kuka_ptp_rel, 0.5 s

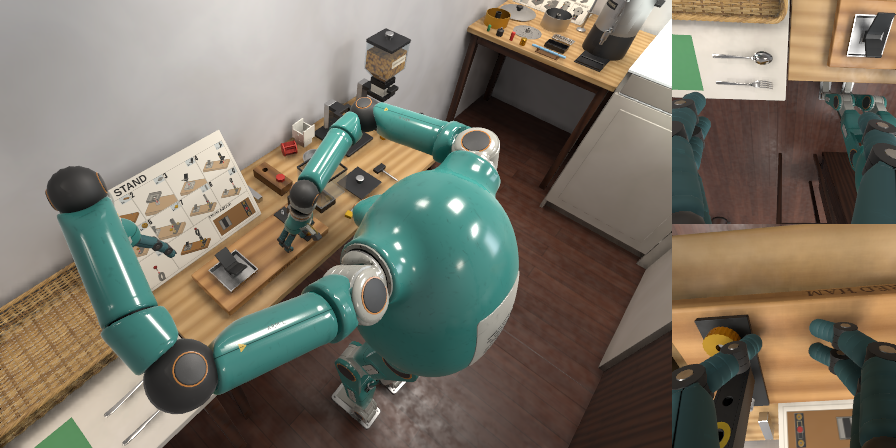R joints 94 20 -87 105 70 -80 17, 355 73 59, 17 1 -99, 0 100 1, 40, tips 0 -28 145, 12 30 146, -12 30 147. L joints -31 109 67 93 -69 110 -74, 332 495 380, 0 -1 -100, 0 -100 1, 126, tips 0 75 145, 12 -74 147, -12 -74 147. Torso joints 469. Base. Camera -196 552 1059, 40 -48 -79, -73 -68 4

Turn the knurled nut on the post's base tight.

R: PTP_REL {A1 -0.66, A2 3.62, A3 -0.04, A4 1.36, A5 -0.15, A6 0.78, A7 -2.18}
R: GRIP(47.2)
R: SET_thumb({thumb_x 0.0, thumb_y -4.2, thumb_z 0.0})
L: PTP_REL {A1 0.13, A2 -0.15, A3 0.17, A4 0.28, A5 -0.01, A6 0.18, A7 0.23}
